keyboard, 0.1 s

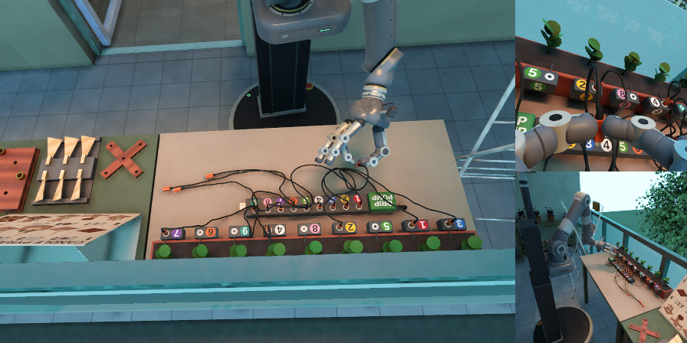R 211 815 385, -24 45 -86, -93 -37 7, 3, tips 0 -16 158, 30 95 176, 0 11 161, -30 95 176. Base. Camera 1009, -6 91 41, 100 7 0

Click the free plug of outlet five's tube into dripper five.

> d11 f6 s14 k3 e2 l2 x3
